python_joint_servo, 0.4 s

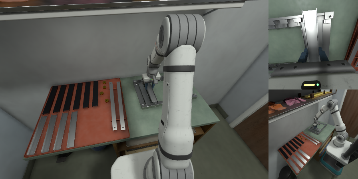R joints 10 29 110 2 37 -14, 568 -84 910, 7 1 -100, -4 100 0, 37. Torso joints 488. Base. Camera 2 135 1519, 67 -13 -73, -19 -98 0
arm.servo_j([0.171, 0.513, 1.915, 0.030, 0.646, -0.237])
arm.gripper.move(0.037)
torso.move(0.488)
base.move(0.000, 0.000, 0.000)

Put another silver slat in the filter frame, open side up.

arm.servo_j([0.280, 0.591, 1.797, 0.043, 0.681, -0.362])
arm.gripper.move(0.000)
